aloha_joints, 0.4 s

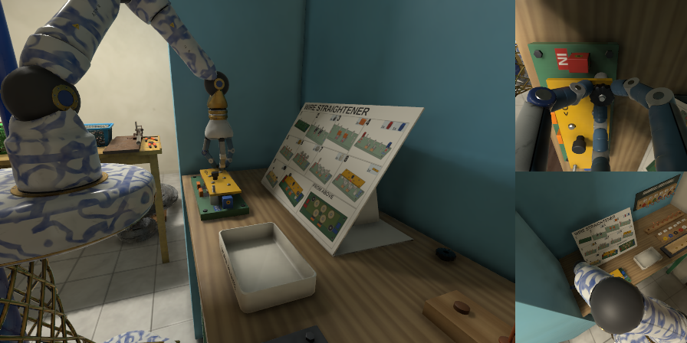R joints -57 33 -35 116 29 39 32, 422 192 65, 1 0 -100, 87 -49 0, 24, tips 0 -19 146, 18 11 146, -19 10 146. Torso joints 536. Base. Camera 285 -586 280, 31 90 -29, 95 -32 1
[-0.992, 0.567, -0.615, 2.030, 0.510, 0.689, 0.564, 0.17, 0.000, -0.019, 0.146, 0.018, 0.011, 0.146, -0.019, 0.010, 0.146, 0.536, 0.000, 0.000, 0.000]

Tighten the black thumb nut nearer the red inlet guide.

[-1.149, 0.646, -0.819, 2.024, 0.692, 0.761, 1.333, 0.07, 0.000, -0.009, 0.142, 0.006, 0.005, 0.141, -0.004, 0.005, 0.140, 0.536, 0.000, 0.000, 0.000]
